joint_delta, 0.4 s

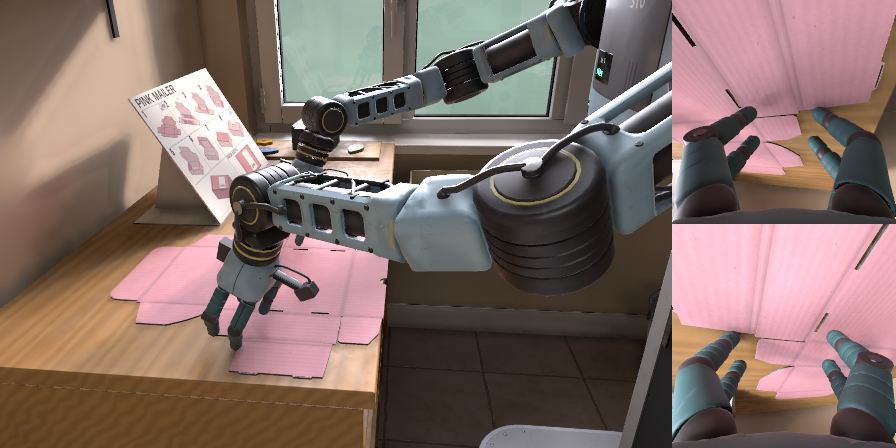R joints 57 32 -69 72 63 -61 -68, 612 -147 769, 32 23 -92, -28 95 14, 90, tips 18 -54 131, 19 53 131, -19 53 131, -19 -52 131. L joints 58 31 -69 70 63 -60 -70, 618 150 767, 32 -23 -92, 29 95 -13, 57, tips 18 37 131, 19 -36 131, -19 -36 131, -19 36 131. Torso joints 654. Base. Camera 397 731 1181, 13 -90 -41, -99 -13 -3

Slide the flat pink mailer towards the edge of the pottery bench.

R435617494726449489623499t500501500i500500500m500500500r500500500 L436620494726456491620501t501500501i500499500m500499500r500501500 B500500500
